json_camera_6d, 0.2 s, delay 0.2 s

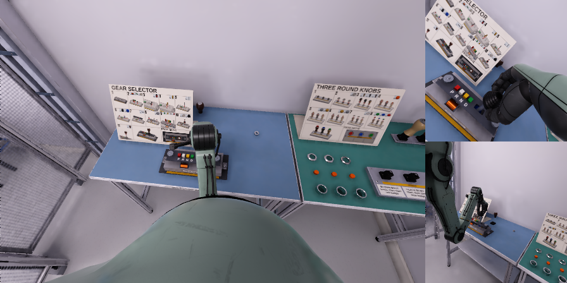R -52 15 747, -1 56 83, -6 -83 56, 48, tips 19 20 148, 31 87 150, 8 86 150, -14 51 67. Base. Camera 1647, 0 -58 -81
{"arm": {"position": [-0.052, 0.015, 0.747], "rotation": [-0.998, 0.046, -0.038, -0.059, -0.827, 0.558], "gripper": 0.048, "thumb": [0.019, 0.020, 0.148], "index": [0.031, 0.087, 0.150], "middle": [0.008, 0.086, 0.150], "ring": [-0.014, 0.051, 0.067]}, "base": [0.000, 0.000, 0.000]}

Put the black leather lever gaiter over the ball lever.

{"arm": {"position": [-0.052, 0.018, 0.753], "rotation": [-0.998, 0.039, -0.047, -0.058, -0.829, 0.556], "gripper": 0.033, "thumb": [0.020, 0.027, 0.148], "index": [0.030, 0.083, 0.150], "middle": [0.008, 0.083, 0.149], "ring": [-0.014, 0.051, 0.068]}, "base": [0.000, 0.000, 0.001]}
